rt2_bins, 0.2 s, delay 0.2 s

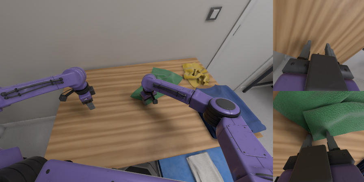R 551 -14 835, 5 -6 -100, 62 -78 8, 51. L 415 311 951, 0 0 -100, -82 -58 0, 50. Base. Head 8 52. Camera 124 10 1487, 61 8 -79, 14 -99 0

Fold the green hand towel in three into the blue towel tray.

0 130 126 128 125 126 128 149 128 128 128 128 128 128 120 128 128 128 128 128
